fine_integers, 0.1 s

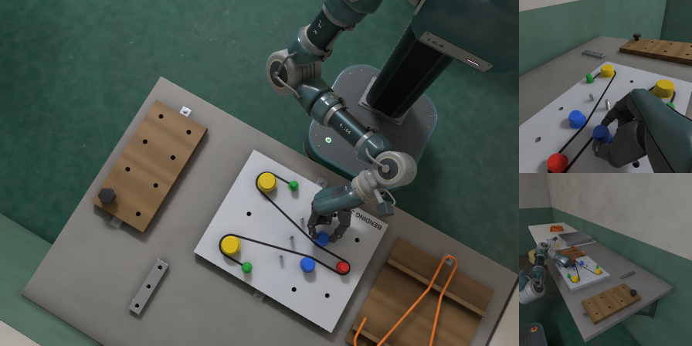R 493 -14 48, 64 23 -73, 34 -94 1, 13, tips 15 26 124, 15 65 125, 7 45 63, -11 42 56, -22 42 51. Base. Camera 622 -97 1184, -16 -9 -98, -50 87 0
49315,-1391,4808,-27745,-4855,-10938,1325,1521,2631,12412,1498,6459,12541,694,4455,6282,-1052,4205,5608,-2191,4182,5120,0,0,0

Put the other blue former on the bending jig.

49304,-1411,4224,-27745,-4851,-10943,0,1569,3364,12246,1618,5543,12324,693,4458,6275,-1027,4189,5611,-2132,4143,5117,0,-3,2
